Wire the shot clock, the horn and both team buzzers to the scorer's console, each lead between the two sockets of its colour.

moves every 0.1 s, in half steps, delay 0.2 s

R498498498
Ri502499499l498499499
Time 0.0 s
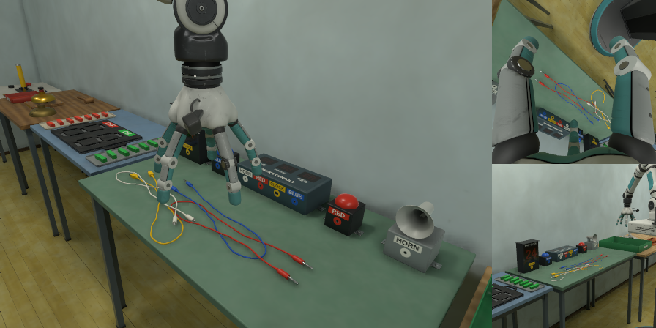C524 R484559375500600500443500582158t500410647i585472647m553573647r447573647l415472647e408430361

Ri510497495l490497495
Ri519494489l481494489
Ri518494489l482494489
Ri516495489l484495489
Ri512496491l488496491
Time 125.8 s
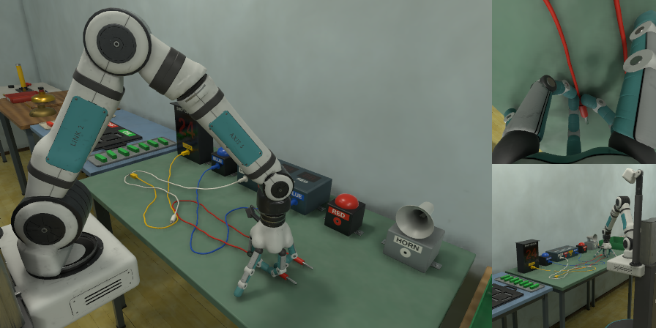C524 R518644412500600500592500460005t500493635i609465633m512515632r497504635l393465634e448509397

R498494500
R498480498r504495496
R500466498
R500460498
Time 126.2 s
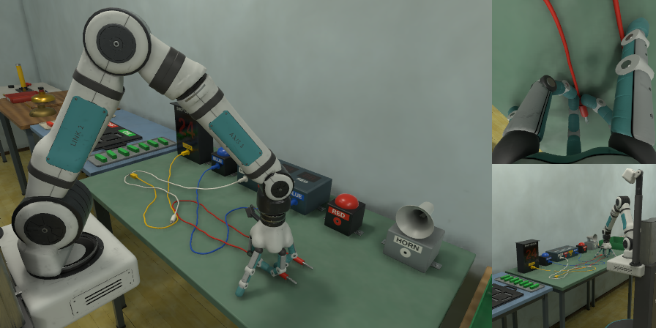C524 R517644412500600500592500460005t500494635i605466636m512515632r497504636l394466635e446509396

R500460498
R498464500
R498472500
R498484498
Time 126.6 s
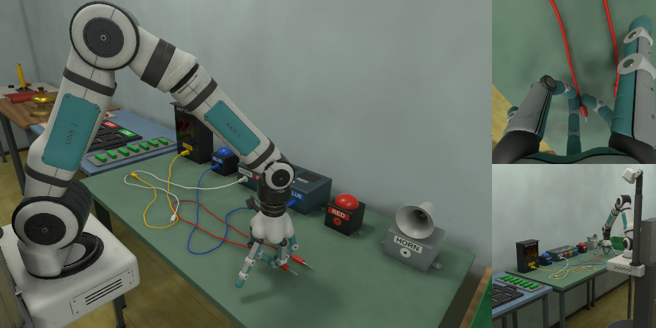C524 R518635412500600500592500460005t500494635i606465635m512515632r497504636l393465635e442506395

R500492498
hold
hold
R504498501500494500500
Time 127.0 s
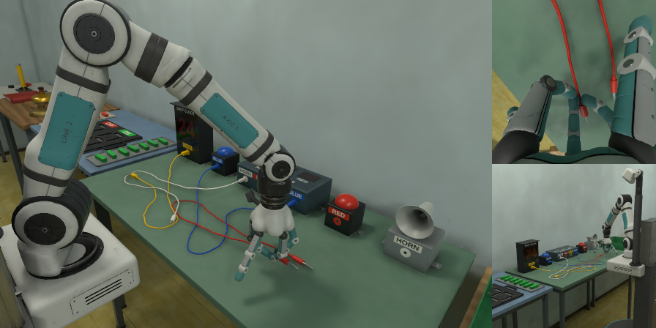C524 R517633412500600500592500460005t500494635i606465635m512515632r497504636l393465635e440506395

R508498503500486498500
R515500506502474498500
R521500509502464498500
R528500513502456498500
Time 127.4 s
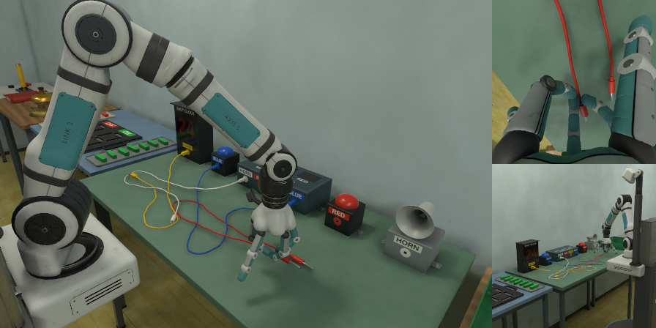C524 R519633412500600500594500467005t500494635i606465635m512515632r497504636l393465635e441506395

R530500512502452498500
R530500512502452498500
R530500512502452498500
R530500512504452498500
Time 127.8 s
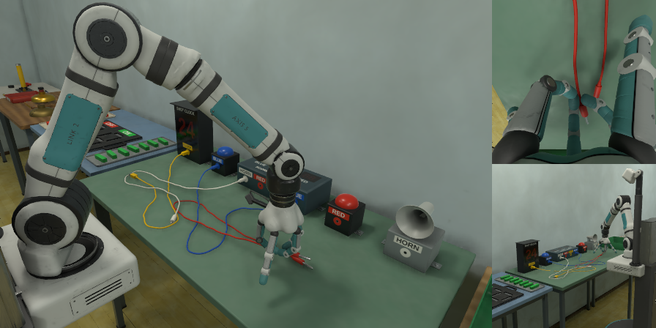C524 R525633415501600501600499499005t500494635i606465635m512515632r497504636l393465635e446508397

R530500512504452498500
R532498512501452496500
R530500514501452496500
R530500512502452498500
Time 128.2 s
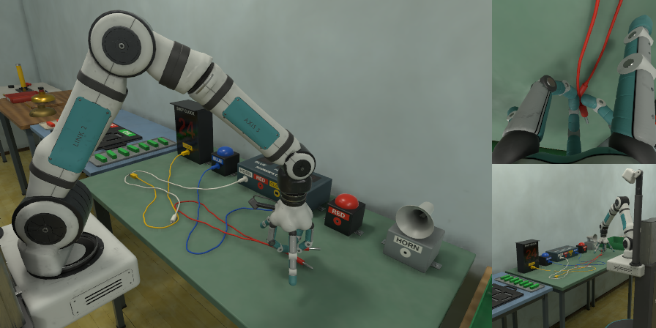C524 R532633418502600504594497534005t500494635i606465635m512515632r497504636l393465635e451511398

R530500512502454498500
R530498512504454498500
R528498513504452498500
R530500512501452496500
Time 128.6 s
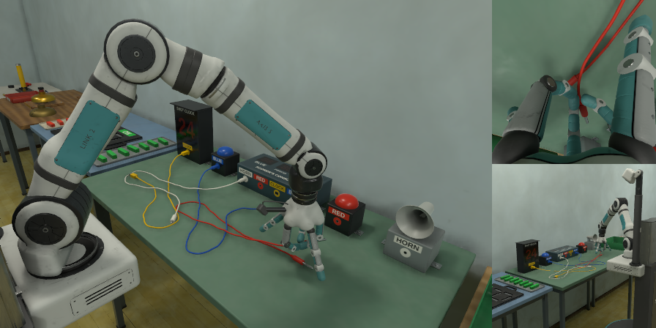C524 R539633422502600506576495565005t500494635i606465635m512515632r497504636l393465635e456514399

R530502514501454496500
R529504521502464498500
R530510526502474500500
R528516533502484500500
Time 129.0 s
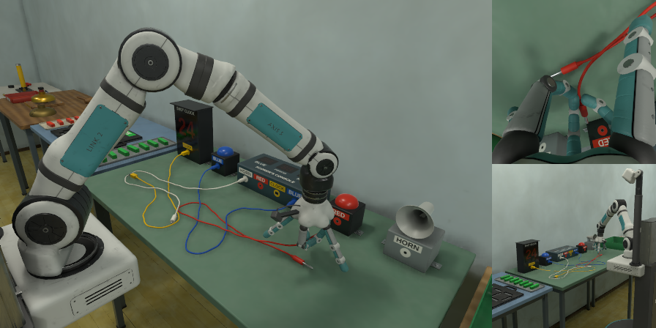C524 R545634425502600508549492587005t500494635i606465635m512515632r497504636l393465635e461518401

R525516535
R520512530
R515508522500500498500
R510502513
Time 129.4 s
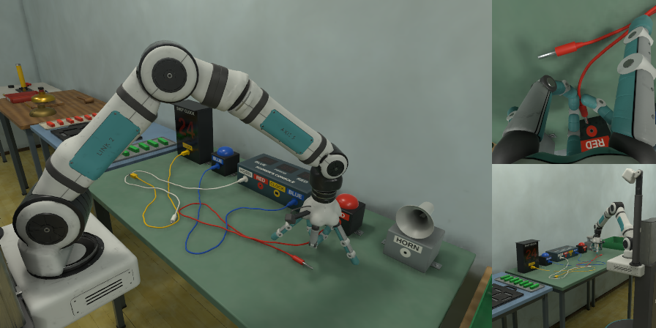C524 R551637432500600509541492591005t500494635i606465635m512515632r497504636l393465635e466523404

R505498505
hold
hold
R507496505498498502500
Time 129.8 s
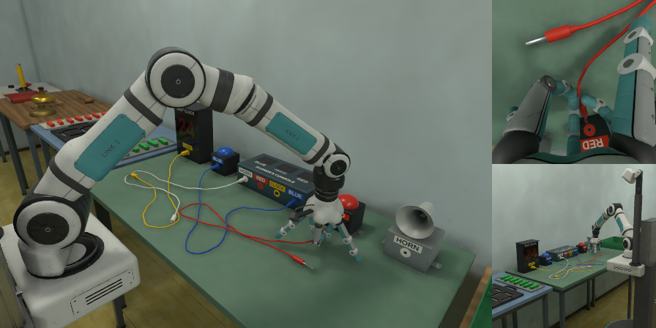C524 R553638435501600508541492591005t500494635i606465635m512515632r497504636l393465635e468525405

R514494512499496504500
R516494516
R516494514
R512496513498500500500
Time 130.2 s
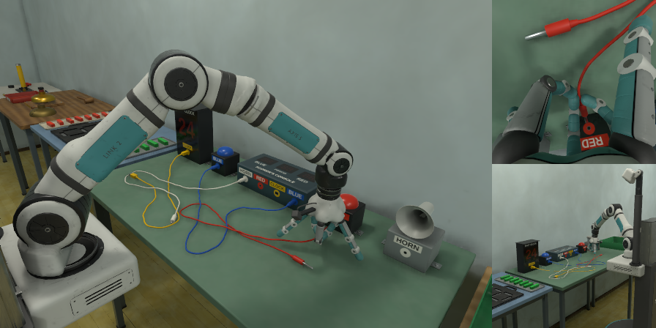C524 R555638436499600508540493592005t500494635i606465635m512515632r497504636l393465635e469526406

R511498511
R509498509
R507498507502500500500
R509498509504500498500
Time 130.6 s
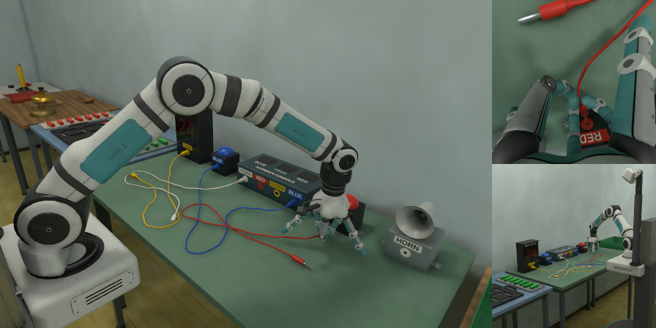C524 R558637439499600507539494592005t500494635i606465635m512515632r497504636l393465635e472530408

R509498509507502495500
R505500507517506488500
R503500506526510481500
R502498504529510478500
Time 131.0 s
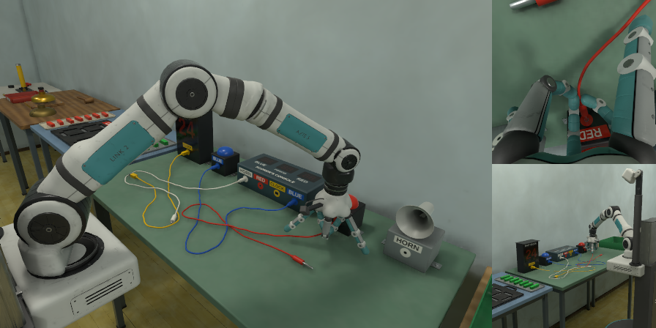C524 R560638442501599511540490591005t500494635i606465635m513515632r497504636l393465635e471529407

R503500506529510478500
R505500505528510480500
R505500505526510483500
R509498509517506488500
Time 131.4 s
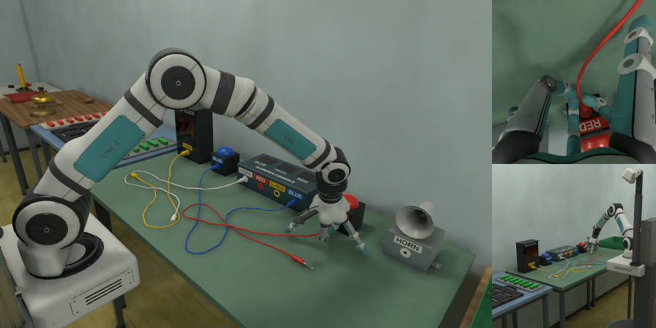C524 R561638443518594531543465583005t500494635i606465635m514513632r496504636l393465635e467523403

R511498511
R514498514
R512498517
R514498516
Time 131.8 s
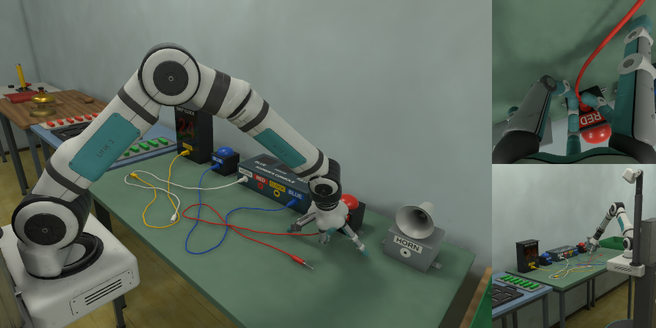C524 R563638444525589539543454577005t500494635i606465635m514512632r496504636l393465635e466523402

R516498518
R516498518
R516498518t500505496m494508503r505498497l501500500
R512498515t500504496r505498497
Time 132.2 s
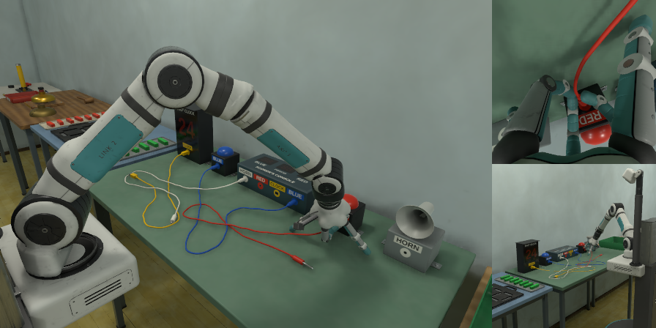C524 R565638446525589539543454578004t500493635i606465635m517505628r495503636l393465635e468525403

R510498513500502500500r504499498
Rt500507494m492510505r506497496l504501502
Rt500509492i498501501m491509504r507495494l506502504
R509498509500502500500t500510492i498501502r508494493
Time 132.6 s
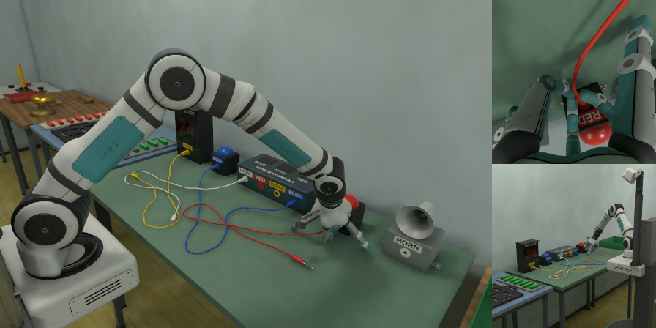C524 R566638447525589539543454577005t500492635i606465635m517502626r495502636l395466635e469525403

R509498509502508500500t500511492i499500500m491509503
R509496511502512498500t500511491i503499498m490508503r509493492l500500501
R510496513502512498500t500512491i504499497l498500499
R512496515502510500500
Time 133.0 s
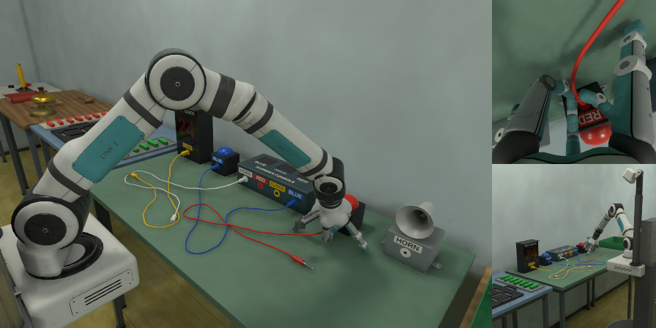C524 R566638447526588539546453575004t500493634i602467638m517501625r495502635l400467639e468525403

R514496514502508502500t500512490m490508502r510492491l499500499
R514496514t500513489m489507502r510491490
R514496514
R516496516500502500500t500514488r511490489
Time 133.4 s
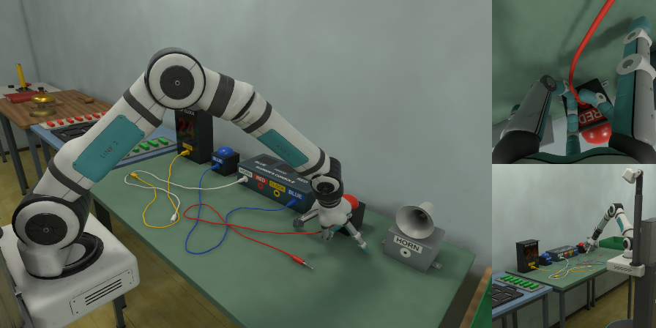C524 R567638449529587539551452571004t500494635i606466635m517501625r495502636l398467638e468525404

Rt500514487m489507501l501500501
Rt500515486m488506501r511490488
Rt500516486i499500500r512490487
Rt500516485m488506500r512489486l502500501
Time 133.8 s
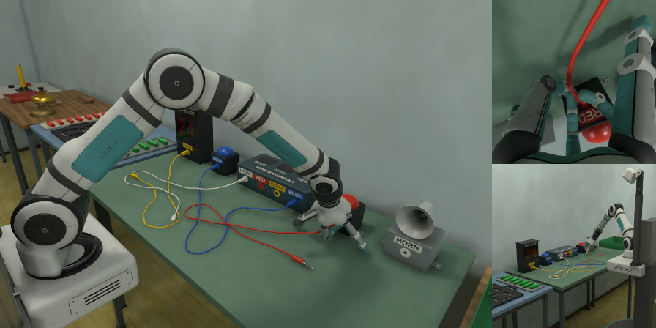C524 R567638449531587539551450570003t500493635i606466635m517501625r495502636l398467638e468525404

R514496512498498502500t500517484m488505500
R511496509498496502500i496501503r513488485
R507496505498492502500i494502504m487505500l501501501
R502496500498488502500t500518483i494502504m487504499r513488484
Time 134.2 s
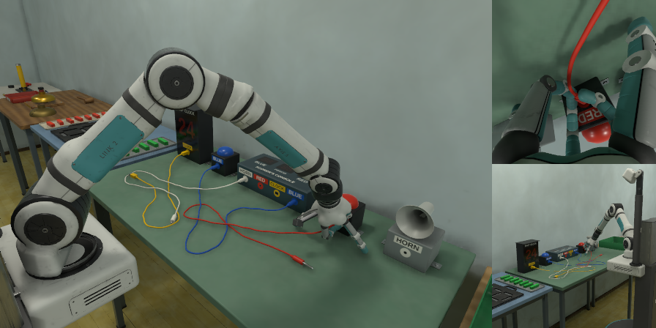C524 R567638449531587540551450570003t500493635i605466636m517501625r494502636l400467639e468525404

R498496496498486502500t500519482l501501501
R493496495496488502500i498501502m486502497r514486483l502500501
R491496493496490501500t500519481i498501501r514485482
R493494495498492500500i498501501m486500495r515484481l502500501
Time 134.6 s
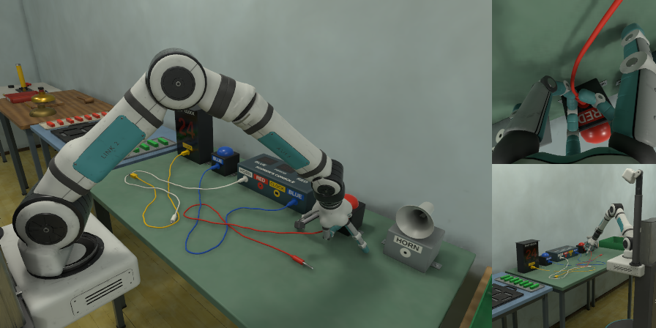C524 R567638449527587542546450574002t500495635i599468640m515503627r494503637l401468640e469525403

Rt500519480m486499494
Rt500519479i499500501m486497493r516485481l501501501
Ri499500501r516484481
R498498498500500500500t500519478r516484480l502501501
Rt500520477i498501501m486496492r517483479l501500500
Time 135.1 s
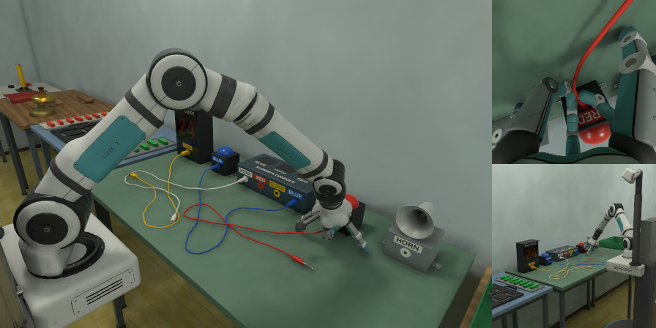C524 R566638448526587542543451576001t500496635i597469641m514504628r494502636l403469641e469525403

Rl501500500
Rt500521476i498501501m486495491r518482478l501500500
Rt500521477m487494491r517482478
R498496496t500514483i503499498m489497494r513488483l498499499
R497496494t500495492i511496493m497507500r500505496l490497494
R497494494500500502500t500478497i513496491m503516504r490518499l487496491
R497494494t500475499i512496491m505519505r489520500l488496491
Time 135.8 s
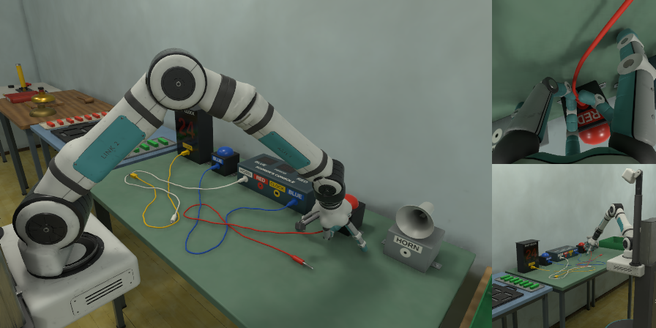C524 R566638448526587542543451576002t500496635i596469642m514504628r493503636l404469642e469525403

Rt500476502i510497492m505518504r488523499l490497492
Rt500490501m503516503r490520499
Rm500506501r491520500l496499496
Rt500502500m499500500r491520502
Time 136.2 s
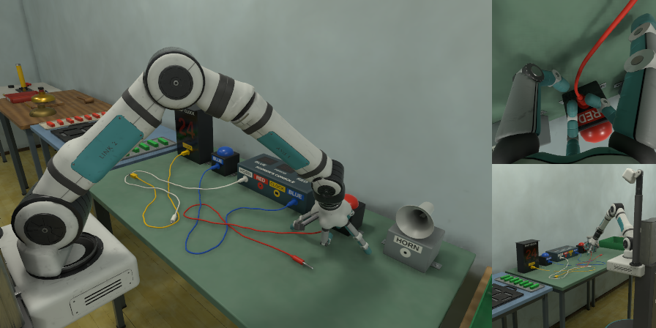C524 R565638447526587542544451575034t500472632i609465632m518521632r486514631l391465633e468524402

R507494505m498497499r492519504
R506494503t500501500r492519505
R506494503m499498500r493518506l500500501
R506492503r493517507
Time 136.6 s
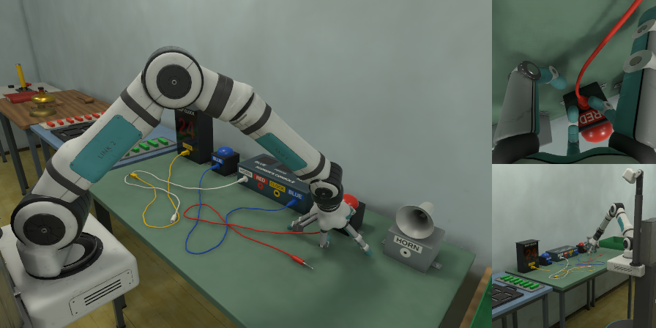C524 R565638446527586542544450574044t500470632i613464629m518526633r483522627l388464629e468524401

R504486499495496505500r493516507l500500501
R501478494493496507500r493516507
R497464488489498509500
R492452483486498514500r495512505l499500499
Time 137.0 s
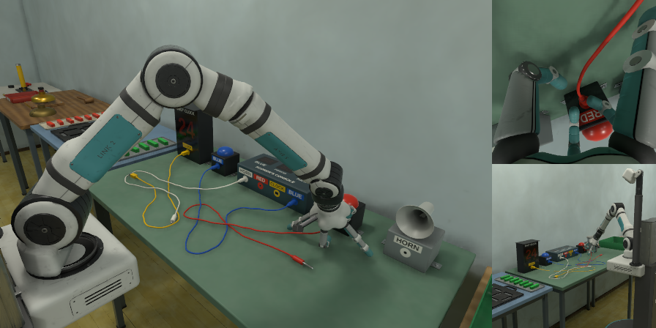C524 R565637445526587541544451575046t500470632i613464629m517524633r481527632l387464629e467523401

R483442476488500514500r497507503
R474440469491506511500r502495500
R466454468495520511500r505488497l498499498
R462476475495534511500r505487496
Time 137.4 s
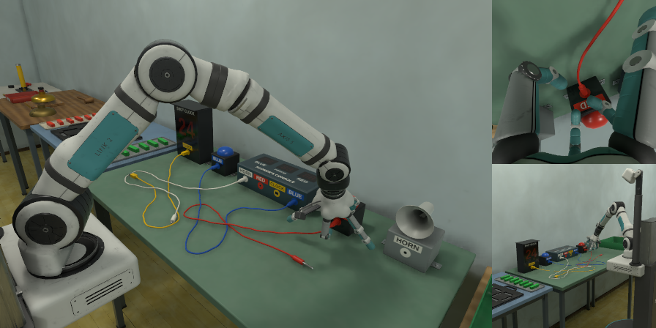C524 R562627441519592535548460578054t500470632i613464629m517524633r476538637l389464631e462519400

R464494482496544513500r504491497
R464502488496548515500l500500499
R465506490496550515500
R464508488496552515500
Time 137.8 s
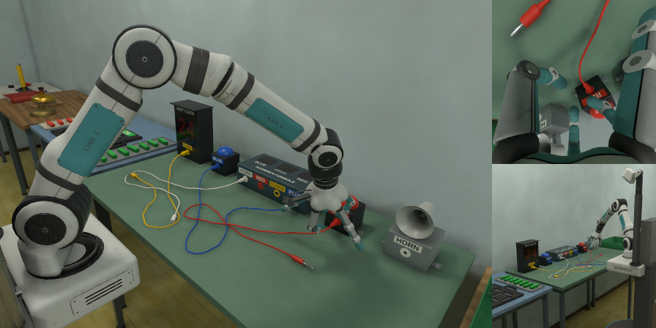C524 R555623435520594527570467563045t500470632i613464629m517524633r482525633l387463629e455514399

R464506486496554515500l497499497
R464506486496554515500l496499496
R466506488496554515500l496499496
R466508488496552515500l496499496
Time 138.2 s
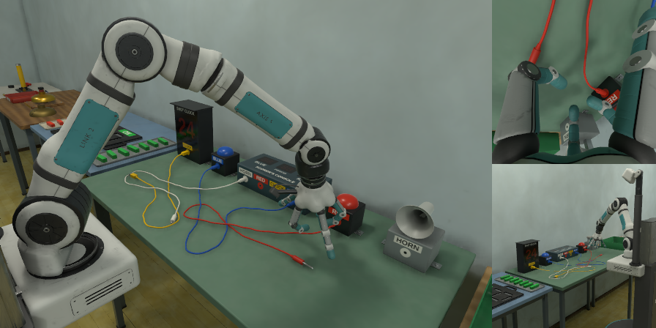C524 R547625433518597516592478532044t500470632i613464629m517524633r482524633l390464632e451511400

R464508488496552515500
R464506488496552515500
R466504486496554515500
R466506486494554515500
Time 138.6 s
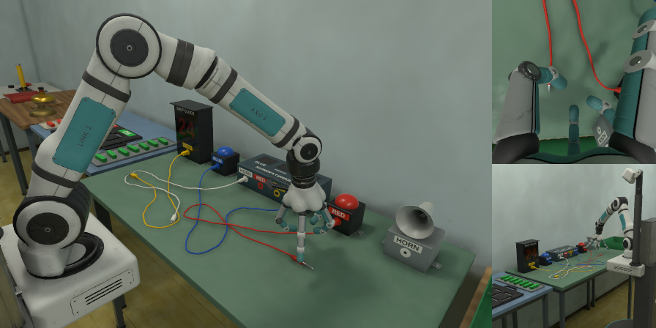C524 R540627430512599508599488494044t500470632i613464629m517524633r482524633l390464631e449511401

R466508488496550515500
R470510490496546513500
R479514491497532508500
R487516494499518504500
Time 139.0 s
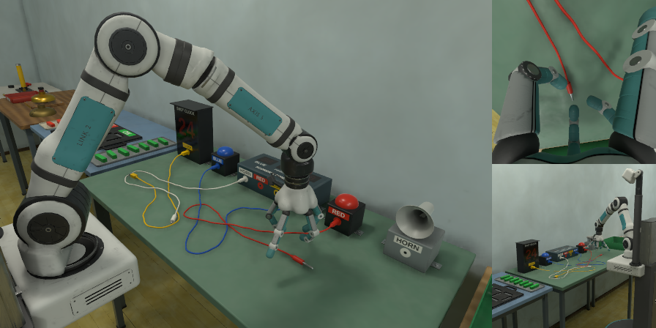C524 R533628427503600501591498458044t500470632i613464629m517524633r482524633l389464631e449511401

R496514497
R498510498
hold
hold
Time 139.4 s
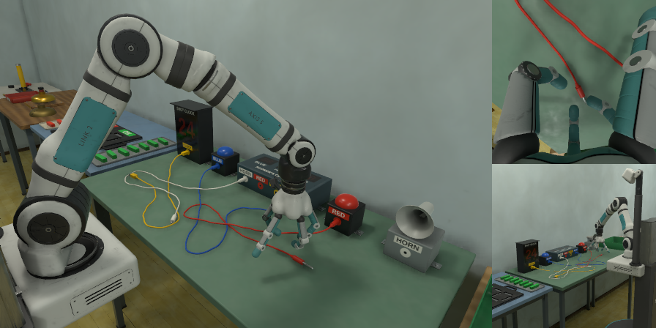C524 R531631426500600500585500447044t500470632i613464629m517524633r482524633l389464631e450511401

hold
R498506498
R498516498500498500500
R498528498500494500500
